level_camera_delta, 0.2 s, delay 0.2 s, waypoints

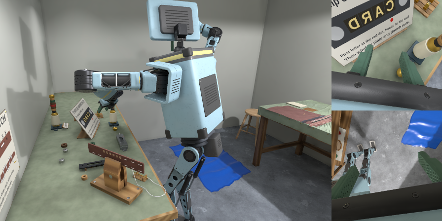R 85 83 1736, 0 100 0, 54 0 84, 110. L -403 456 1301, -54 74 41, 62 1 79, 49. Base. Camera 625, 1 33 94, 100 -2 0

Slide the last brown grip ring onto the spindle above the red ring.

R500500500500500500500 L457525410496499495500 B499500500
